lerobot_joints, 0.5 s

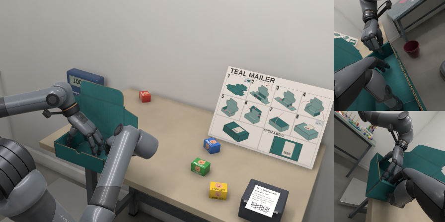R joints 12 20 -4 109 66 -78 -50, 550 -122 42, 18 31 -93, 30 89 35, 0, tips 14 40 121, 25 58 123, 6 45 63, -14 43 56. L joints 44 34 -45 100 67 -75 -21, 546 15 35, -3 10 -99, -20 97 11, 96, tips 19 7 123, 29 -106 123, 6 -107 125, -18 -107 121. Torso joints 622. Base. Camera -275 -765 801, 78 41 -48, 49 -87 5
{"right_j1.pos": 12.5, "right_j2.pos": 19.5, "right_j3.pos": -4.1, "right_j4.pos": 109.1, "right_j5.pos": 66.2, "right_j6.pos": -78.2, "right_j7.pos": -49.6, "right_grip.pos": 0, "right_thumb_x.pos": 13.7, "right_thumb_y.pos": 40.4, "right_thumb_z.pos": 121.2, "right_index_x.pos": 24.6, "right_index_y.pos": 58.4, "right_index_z.pos": 122.7, "right_middle_x.pos": 5.6, "right_middle_y.pos": 45.0, "right_middle_z.pos": 63.5, "right_ring_x.pos": -13.6, "right_ring_y.pos": 42.8, "right_ring_z.pos": 56.4, "left_j1.pos": 43.9, "left_j2.pos": 33.9, "left_j3.pos": -44.9, "left_j4.pos": 99.8, "left_j5.pos": 67.5, "left_j6.pos": -74.5, "left_j7.pos": -21.1, "left_grip.pos": 100, "left_thumb_x.pos": 19.0, "left_thumb_y.pos": 6.6, "left_thumb_z.pos": 123.1, "left_index_x.pos": 29.1, "left_index_y.pos": -106.2, "left_index_z.pos": 123.2, "left_middle_x.pos": 5.6, "left_middle_y.pos": -106.9, "left_middle_z.pos": 124.5, "left_ring_x.pos": -18.0, "left_ring_y.pos": -107.0, "left_ring_z.pos": 121.2, "t1.pos": 622.1, "forward.pos": 0.0, "left.pos": 0.0, "turn_left.pos": 0.0}

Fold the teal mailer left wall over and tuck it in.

{"right_j1.pos": 12.4, "right_j2.pos": 19.6, "right_j3.pos": -3.9, "right_j4.pos": 106.7, "right_j5.pos": 66.2, "right_j6.pos": -78.2, "right_j7.pos": -50.6, "right_grip.pos": 0, "right_thumb_x.pos": 16.1, "right_thumb_y.pos": 50.9, "right_thumb_z.pos": 117.2, "right_index_x.pos": 23.6, "right_index_y.pos": 41.4, "right_index_z.pos": 114.7, "right_middle_x.pos": 5.6, "right_middle_y.pos": 42.2, "right_middle_z.pos": 60.2, "right_ring_x.pos": -13.5, "right_ring_y.pos": 42.9, "right_ring_z.pos": 56.4, "left_j1.pos": 43.4, "left_j2.pos": 35.2, "left_j3.pos": -44.7, "left_j4.pos": 98.7, "left_j5.pos": 68.5, "left_j6.pos": -75.6, "left_j7.pos": -23.1, "left_grip.pos": 99, "left_thumb_x.pos": 17.0, "left_thumb_y.pos": 20.2, "left_thumb_z.pos": 118.9, "left_index_x.pos": 28.9, "left_index_y.pos": -106.3, "left_index_z.pos": 122.9, "left_middle_x.pos": 5.6, "left_middle_y.pos": -107.1, "left_middle_z.pos": 124.5, "left_ring_x.pos": -17.8, "left_ring_y.pos": -106.9, "left_ring_z.pos": 121.3, "t1.pos": 620.8, "forward.pos": 0.0, "left.pos": 0.0, "turn_left.pos": 0.0}
